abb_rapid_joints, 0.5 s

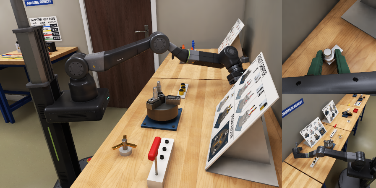R joints -6 86 18 -45 67 -94, 903 -107 30, 29 -63 -72, -91 -42 0, 25. Torso joints 482. Base. Camera 459 -1055 495, -7 91 -41, 100 4 -8
MoveAbsJ [-5.8,86.0,17.5,-45.2,67.0,-93.6], vmax, fine, tool0;
g_MoveTo 25.0;
Set_torso [481.9];
Set_base [0.0,0.0,0.0];

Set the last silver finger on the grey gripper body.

MoveAbsJ [-5.8,86.0,17.5,-45.2,67.1,-93.7], vmax, fine, tool0;
g_MoveTo 0.0;
Set_base [0.0,-0.1,0.0];
